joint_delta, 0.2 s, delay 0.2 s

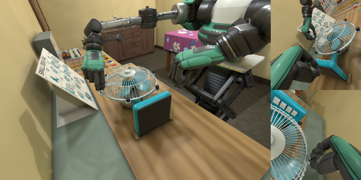R joints 96 15 -88 36 117 -62 -63, 697 -81 990, 17 -2 -99, 29 96 3, 7, tips 15 34 124, 24 54 125, 6 58 125, -10 43 56, -22 41 51. L joints 89 68 -78 115 94 -44 -5, 507 142 1036, 16 -20 -97, -63 74 -25, 0, tips 15 -40 124, 17 -52 125, 6 -44 68, -10 -41 60, -21 -40 55. Torso joints 259. Base. Camera 762 363 1246, -36 -74 -57, -86 49 -9

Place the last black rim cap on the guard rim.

R494496502493498507491493t499507498i499498499m500495498r500499501l500500500 Lt501497499i501503499m500500500r500500500l501501500 B500500500
